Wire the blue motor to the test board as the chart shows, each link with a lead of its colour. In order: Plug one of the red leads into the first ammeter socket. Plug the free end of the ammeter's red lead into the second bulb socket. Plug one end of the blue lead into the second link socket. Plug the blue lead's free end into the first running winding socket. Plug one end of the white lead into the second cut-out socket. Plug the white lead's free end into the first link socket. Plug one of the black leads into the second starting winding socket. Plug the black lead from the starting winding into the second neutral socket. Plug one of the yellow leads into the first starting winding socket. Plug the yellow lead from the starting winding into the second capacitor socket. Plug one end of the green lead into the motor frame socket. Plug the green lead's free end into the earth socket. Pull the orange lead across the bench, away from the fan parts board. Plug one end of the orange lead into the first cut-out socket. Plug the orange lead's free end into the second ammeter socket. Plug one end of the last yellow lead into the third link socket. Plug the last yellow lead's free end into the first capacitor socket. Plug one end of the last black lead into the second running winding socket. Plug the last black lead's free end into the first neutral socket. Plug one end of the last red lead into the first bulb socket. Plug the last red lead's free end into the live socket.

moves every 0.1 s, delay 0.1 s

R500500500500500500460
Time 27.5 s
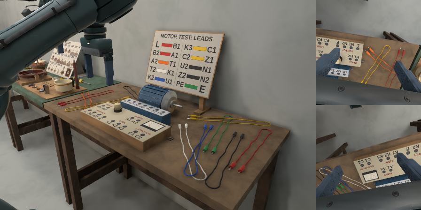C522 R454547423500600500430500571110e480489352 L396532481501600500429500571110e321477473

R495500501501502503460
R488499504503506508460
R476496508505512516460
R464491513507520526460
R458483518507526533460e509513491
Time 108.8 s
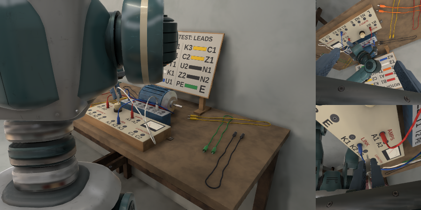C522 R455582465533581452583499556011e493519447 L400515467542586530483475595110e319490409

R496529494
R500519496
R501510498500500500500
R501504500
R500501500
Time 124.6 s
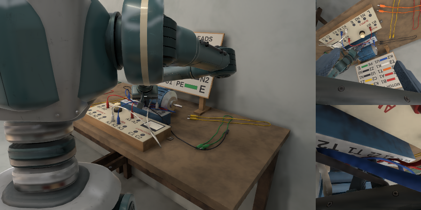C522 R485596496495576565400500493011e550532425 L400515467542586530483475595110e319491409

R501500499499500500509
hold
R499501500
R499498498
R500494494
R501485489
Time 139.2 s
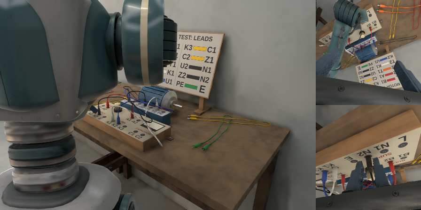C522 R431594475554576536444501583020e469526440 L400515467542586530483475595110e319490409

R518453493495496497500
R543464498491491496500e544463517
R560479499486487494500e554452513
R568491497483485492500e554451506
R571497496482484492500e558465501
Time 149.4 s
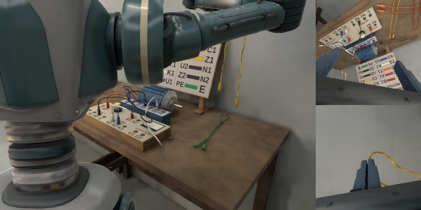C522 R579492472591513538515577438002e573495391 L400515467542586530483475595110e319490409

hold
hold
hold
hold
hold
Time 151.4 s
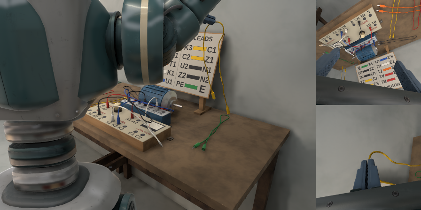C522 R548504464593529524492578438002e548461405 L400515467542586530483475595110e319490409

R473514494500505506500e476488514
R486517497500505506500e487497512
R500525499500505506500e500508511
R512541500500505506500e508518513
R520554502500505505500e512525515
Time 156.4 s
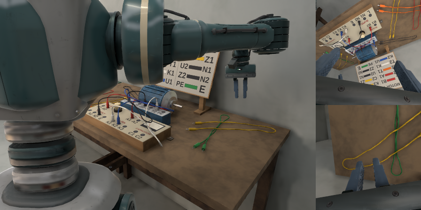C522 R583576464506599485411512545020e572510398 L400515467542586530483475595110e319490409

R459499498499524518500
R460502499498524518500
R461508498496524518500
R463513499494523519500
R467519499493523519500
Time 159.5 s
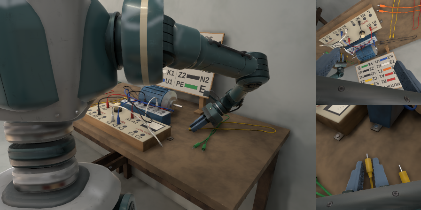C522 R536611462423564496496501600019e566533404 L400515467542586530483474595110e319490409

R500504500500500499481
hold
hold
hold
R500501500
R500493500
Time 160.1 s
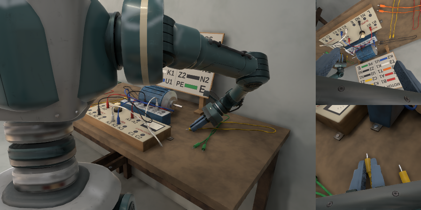C522 R536611462424564496496501600011e566533403 L400515467542586530483474595110e319490409

R499481501501500499500
R498465501506499496500
R497454501512497493500
R496449502517495488500
R493449504520494485500
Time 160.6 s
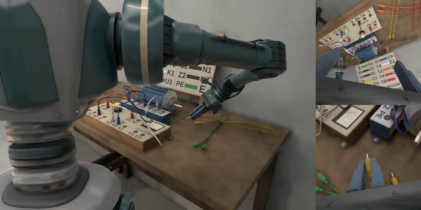C522 R535595462429571503492489599011e572525395 L400515467542586530483475595110e319490409

R489448506521493483500
R485450508520492482500
R479454512519492481500
R474459516517492480500
R468467521516491479500
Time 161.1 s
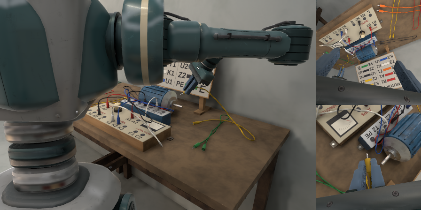C522 R527569467454585525470459586011e576514383 L400515467542586530483475595110e319490409

R462476525515490478500e493494536
R458487528514490477500
R457495530513491476500
R456500530512491476500
R457503530511491475500
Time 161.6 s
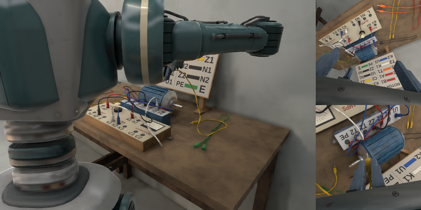C522 R503560483489589545435460564011e566512410 L400515467542586530483475595110e319490409

R458508530509491475500
R459515529508491474500e448499556
R463524527506491473500e444502549
R469533524505492474500e444508540
R477542518503494480500e452516528
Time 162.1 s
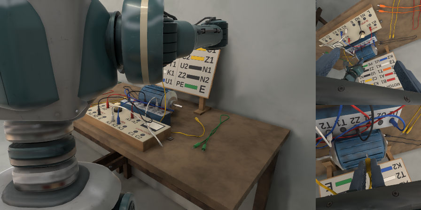C522 R483568496519580556414486548011e544512433 L400515467542586530483475595110e319490409

R486545513501496486500e464520517
R494541508500498493500e478521508
R498533504e490518502
R500523501e496511500
R501514501
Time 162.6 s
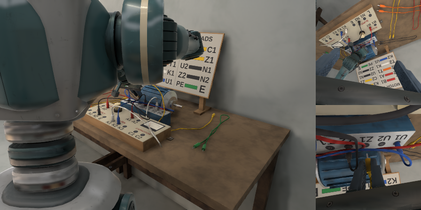C522 R478588502530575560410501544011e527521442 L400515467542586530483475595110e319490409

hold
hold
hold
hold
hold
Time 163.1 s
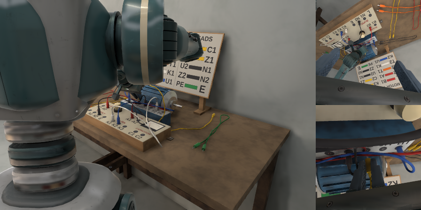C522 R478590502530575559410501544011e526523442 L400515467542586530483475595110e319490409

hold
hold
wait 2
R500501501
R500502503
R499505502
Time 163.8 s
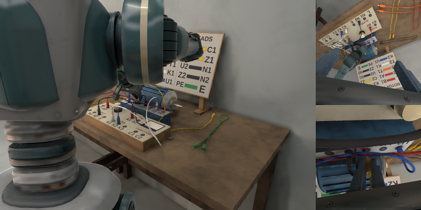C522 R478590502530575559410501544011e526523442 L400515467542586530483475595110e319490409

R500507500
R501505496
R502502493
R502500491
R503501489
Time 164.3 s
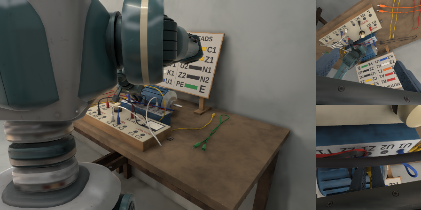C522 R478592501529574560410500544011e527524441 L400515467542586530483475595110e319490409

hold
hold
R499501503
R498500507
R498498508
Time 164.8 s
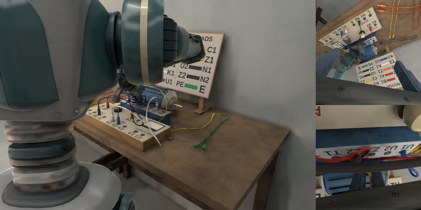C522 R479592499530575559410501544011e528524441 L400515467542586530483475595110e319490409

R499496507
hold
hold
R500500501
hold
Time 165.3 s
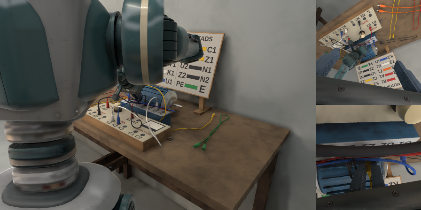C522 R478591502530575559410501544011e527524441 L400515467542586530483475595110e319490409

hold
hold
hold
hold
R500498502
R499497503
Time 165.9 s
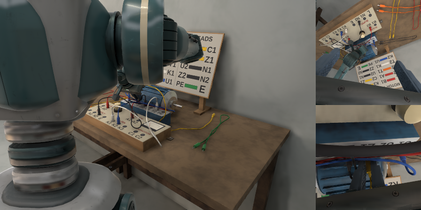C522 R478591502530575559410501544011e527524441 L400515467542586530483475595110e319490409

R499501502
R500505500
R501505494
R502502488e506498498
R503501485e506498498
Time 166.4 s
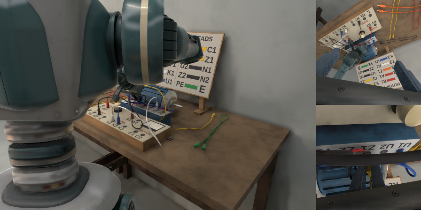C522 R478592501530575559410501544011e526525441 L400515467542586530483475595110e319490409

R503500484e506498498
R502501484
R502500486
R502500491
R500500498
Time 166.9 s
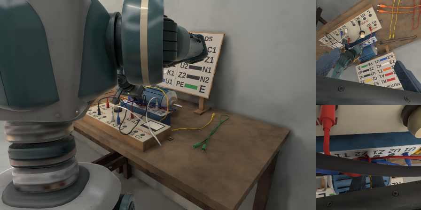C522 R479592493529575560410501544011e530524440 L400515467542586530483475595110e319490409

R498501510
R497500520
R497497522
R498495519
R499496511
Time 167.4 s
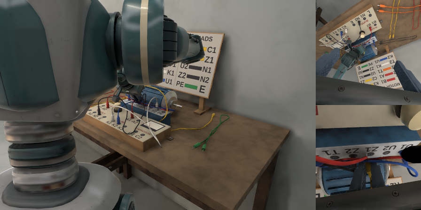C522 R478592500530575559410501544011e528524441 L400515467542586530483475595110e319490409

R500498504
hold
hold
hold
hold
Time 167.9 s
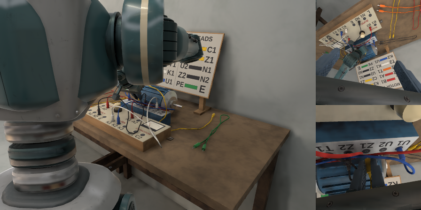C522 R478591502530575559410501544011e526524442 L400515467542586530483475595110e319490409

R500501500
R500502499
R500504499499500500500
R501504500
R500505500
R500505500e498499501
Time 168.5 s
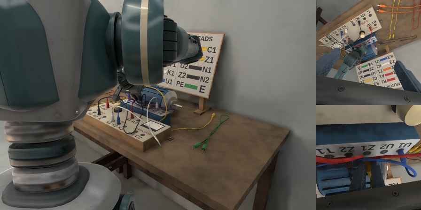C522 R478592502530575559410501544011e526525442 L400515467542586530483475595110e319490409

R500504500
hold
hold
R500506499
R500509499
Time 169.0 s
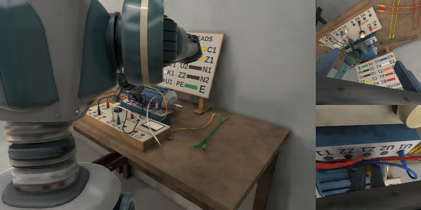C522 R478593502530575559410501544011e526525442 L400515467542586530483475595110e319490409

R500512499
R500513499
R500515499
R501517499
hold
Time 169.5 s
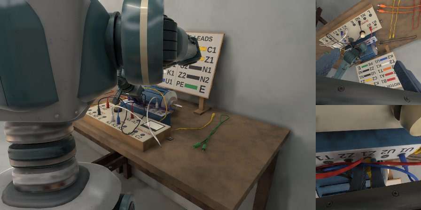C522 R478596502530574560410501544011e525526442 L400515466542585530483474595110e319490409

hold
R501509499
R500505499
R500502499
R500501500
hold
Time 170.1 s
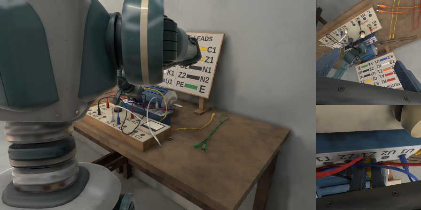C522 R478596502530575559410501544011e525526442 L400515467542586530483475595110e319490409

hold
hold
R500500499500500500510
R500500499500500500509
hold
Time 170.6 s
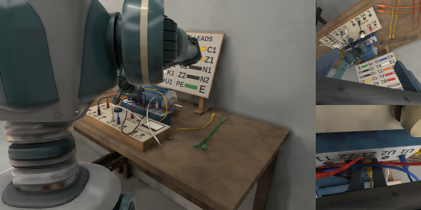C522 R478596502530575559410501544020e525526442 L400515467542586530483475595110e319490409

hold
R500499499
R498495496
R495487491
R492479486e501487502
R492472484499498498500
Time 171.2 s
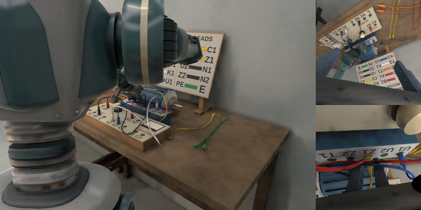C522 R476591498530575559410501544020e526523442 L400515467542586530483475595110e319490409

R493468486497493494500
R502469490495487490500
R514472494494482485500
R525479495493479482500e521473492
R533486494492478481500e526474487
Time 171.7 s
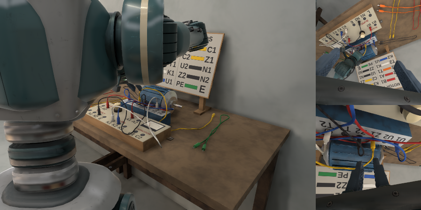C522 R478576493530574560405520522020e530514441 L400515467542586530483475595110e319490409

R537492494492479481500
R538496494492479481500
R538496495492478481500
R538497494491479481500
R538499494491479481500e522485479
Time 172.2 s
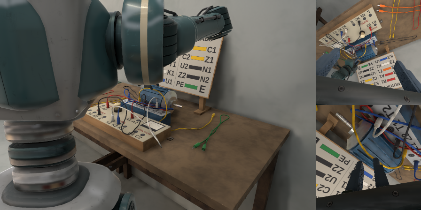C522 R501572490531572562420555475020e548502430 L400515467542586530483475595110e319490409

R538499494492479481500e522488477
R537499494492479481500e525499474
R537499494492479480500e527508471
R538499495492479480500e527509468
R537499495492479480500e523510468
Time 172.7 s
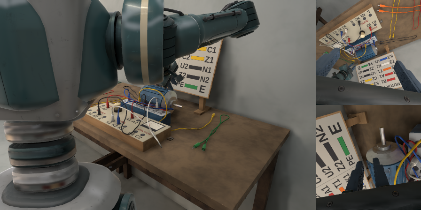C522 R519572488531570564456570444020e559501419 L400515467542586530483475595110e319490409

R537499495492479480500e522511466
R537499495491479480500e518510468
R537500495492479480500e516509467
R536503495492479479500e513508470
R535507496492480479500e510508474
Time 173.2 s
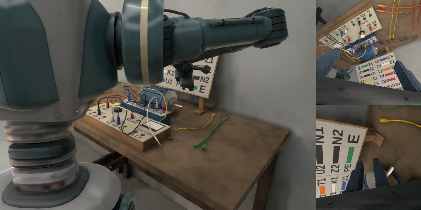C522 R541572485531568566515565425020e572507397 L400515467542586530483475595110e319490409

R533511497492480479500e508510478
R531517497491480479500
R528521498491480479500
R523526499492480479500
R519530500492480479500e500509500 Le500500500
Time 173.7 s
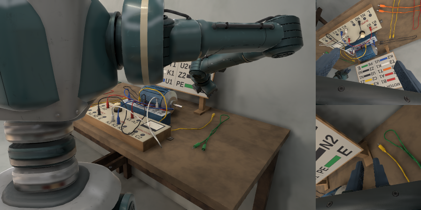C522 R556580484532567567559542431020e574510390 L400515467542586530483475595110e319490409

R514532501491480479500e498513504
R510533501491481479500
R506530502493483482500
R503525502494487486500
R501519501496492491500
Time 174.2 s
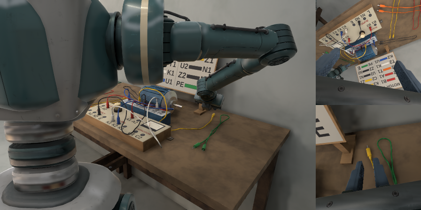C522 R562597485532565569588505454020e573515393 L400515467542586530483475595110e319490409

R500513501e498508504
R500507500500499499500
hold
hold
R500500500
hold
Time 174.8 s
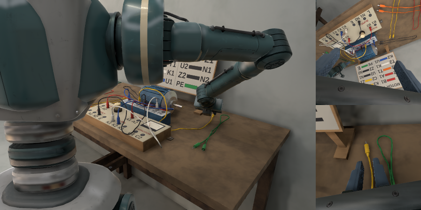C522 R562602485532564570591499458020e572518396 L400515467542586530483475595110e319490409

R503501505
R507502514
R509507521499501501500
R510515522
R508519517
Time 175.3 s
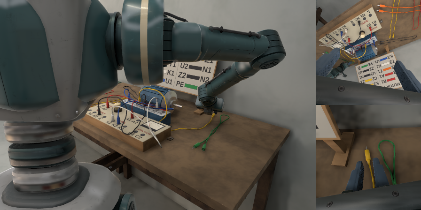C522 R565604491532565569591500458020e571519400 L400515467542586530483475595110e319490409

R503518507
R500513501
R500510500
R500506500
R500503500
